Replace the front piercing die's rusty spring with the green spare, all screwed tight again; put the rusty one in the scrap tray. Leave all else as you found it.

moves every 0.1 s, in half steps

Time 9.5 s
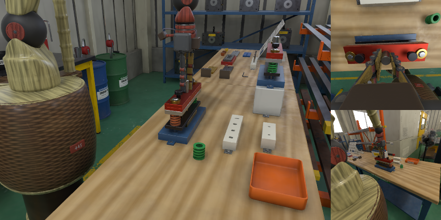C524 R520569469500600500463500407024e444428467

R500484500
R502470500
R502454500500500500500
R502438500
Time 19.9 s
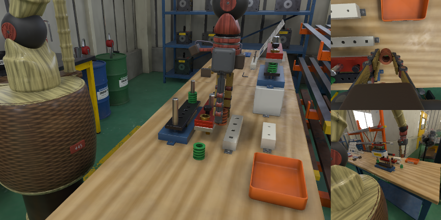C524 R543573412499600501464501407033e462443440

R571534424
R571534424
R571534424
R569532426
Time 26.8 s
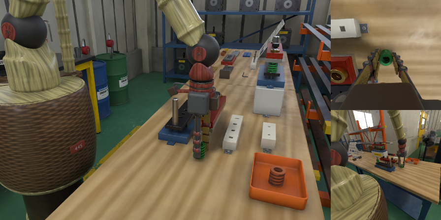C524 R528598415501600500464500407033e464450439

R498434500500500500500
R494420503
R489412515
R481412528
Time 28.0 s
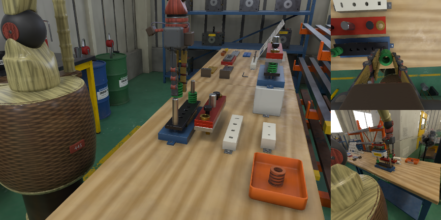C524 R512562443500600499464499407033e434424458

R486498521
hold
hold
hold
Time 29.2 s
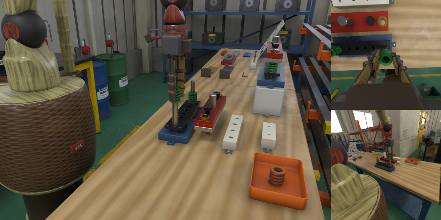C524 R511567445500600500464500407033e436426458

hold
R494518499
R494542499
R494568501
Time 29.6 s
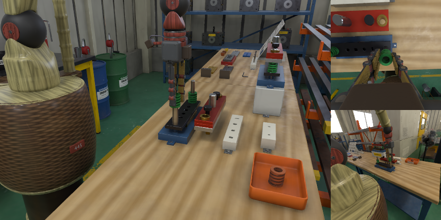C524 R511574445500600500464500407033e439427457

R494580501
R494570501
R494548501
R494522501
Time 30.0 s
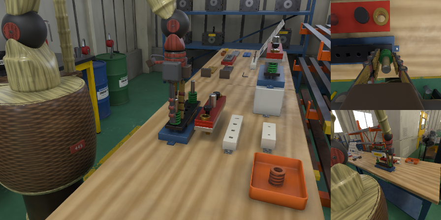C524 R511587445500600500464500407033e448434456

hold
hold
hold
R494498501500500500517
hold
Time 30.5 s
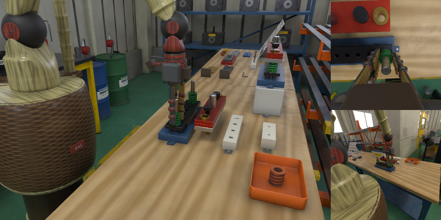C524 R511587445501600500464500407033e448434456

hold
hold
hold
hold
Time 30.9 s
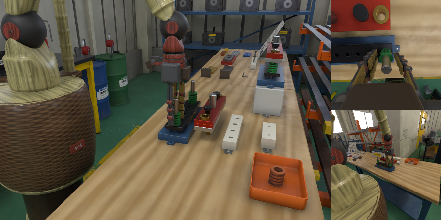C524 R511587445500600500464500407050e448435456

R498496498
hold
R498486500
R496472500
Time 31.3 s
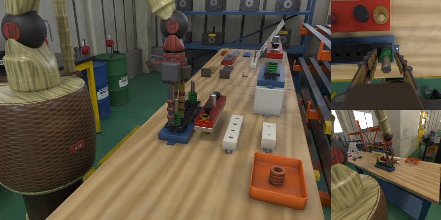C524 R511586445500600500464500407050e448434456

R498450498
R498430498
R498416500
R498416500
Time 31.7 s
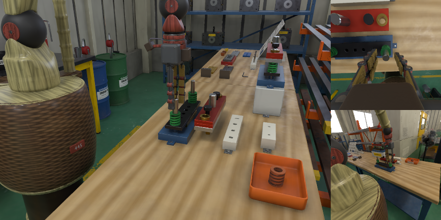C524 R511574445501600500464500407050e440428457

R508430505
R527452514
R544478524
R554494527
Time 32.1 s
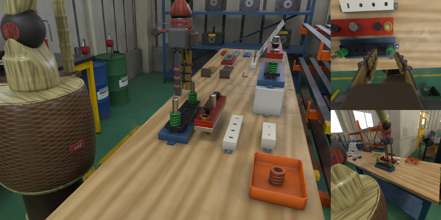C524 R518563449500600500464500407050e438426459

R561502532
R571504538
R580506543
R580506543
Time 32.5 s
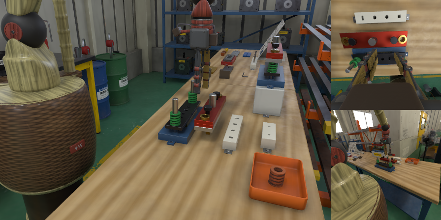C524 R534565457500600499464499407050e449431462

R569506536
R552502527
R529498517
R507496507
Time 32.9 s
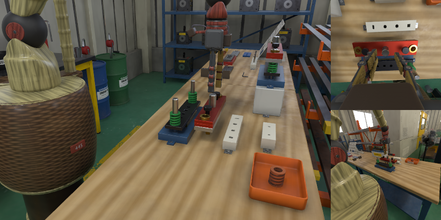C524 R544566462500600500464499407050e457436464

Re516502497
hold
hold
R498498500
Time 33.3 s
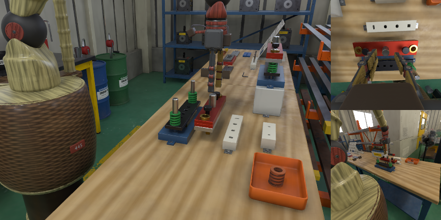C524 R544566462500600500464500407050e458436464

hold
R498500500
R498514500
R498532500
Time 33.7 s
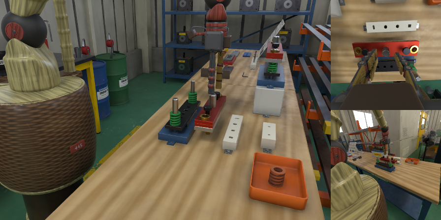C524 R544569462500600500464500407050e459437464

R498544500500502500500
R498548500
R496544500
R494536499
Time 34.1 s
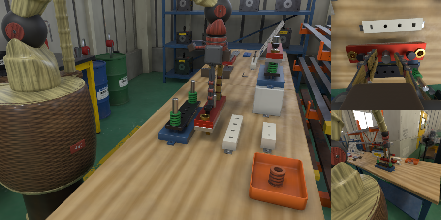C524 R544579462500600500463500407050e463441464

R496518500
R496504500
hold
R496496500500500500460
hold
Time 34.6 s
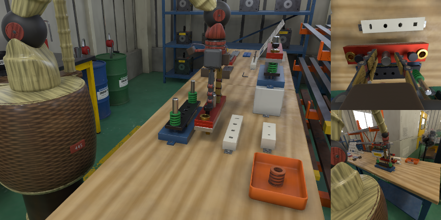C524 R544581462500600500463500407050e464442464

hold
hold
hold
hold
hold
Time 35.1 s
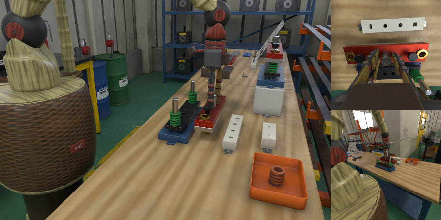C524 R544581462500600500463500407033e464443464

hold
hold
R498496500
hold
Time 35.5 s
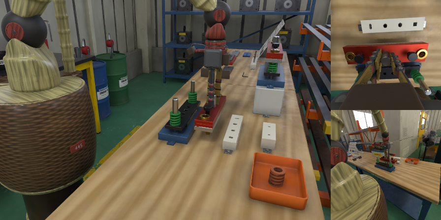C524 R544581462500600500463500407024e465443464

hold
hold
hold
R498486500
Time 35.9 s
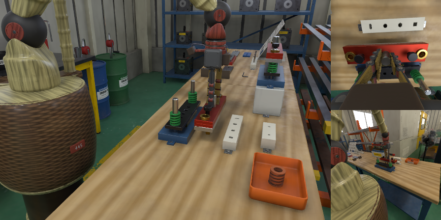C524 R544581462500600500463500407023e465443464

R498474500
R498460500
R500446500
R500426498
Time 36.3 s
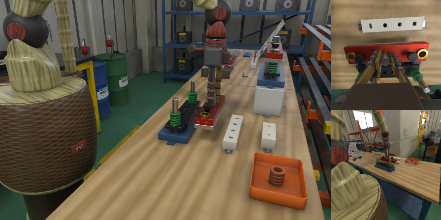C524 R544579462499600500463499407023e463441464

R500412498
R498390498
R500392500
R496406502
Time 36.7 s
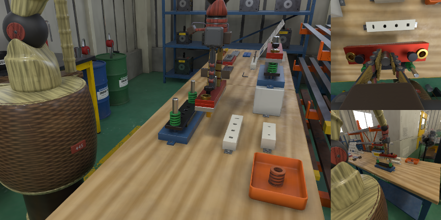C524 R544562462499600500463500407023e455434464

R486428505
R469446509
R453460514
R438476517
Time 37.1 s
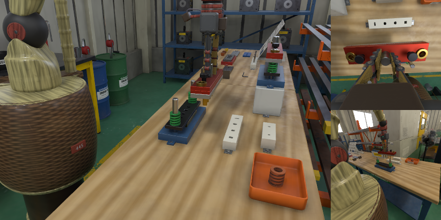C524 R538554464500600500463500407023e447428465

R438480517
R438482519500498500500
R438486519
R446486515
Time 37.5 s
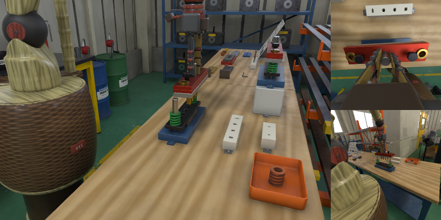C524 R525555468500600500464500407023e438424467

R463482509500500502500
R482480502
hold
hold
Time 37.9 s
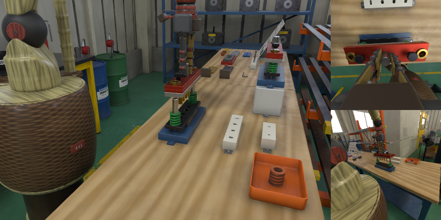C524 R520555469499600500464499407023e436423467

R498480500
hold
hold
R496486500502502498500
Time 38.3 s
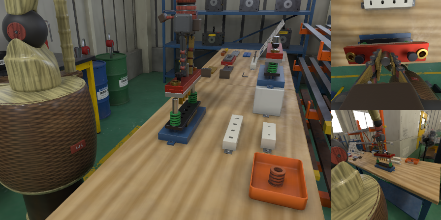C524 R520555469499600500464499407023e435423467

R498492500504504500500
R498496500504504500500
R498496500
R496494500
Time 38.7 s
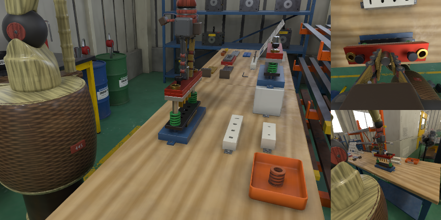C524 R521558469499600502462501408023e437424467

R496494500
hold
R498482500
hold
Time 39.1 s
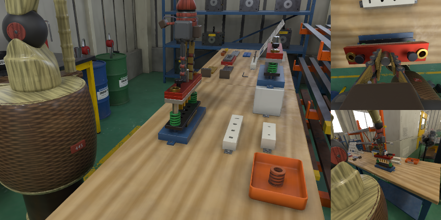C524 R521560469499600502462501408023e438425467

hold
hold
R496492500
R496504500
R496512500
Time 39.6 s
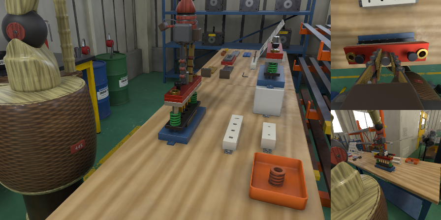C524 R521563469499600502462501408023e439426467

R498508500
R496504500
R496500500
R496498500
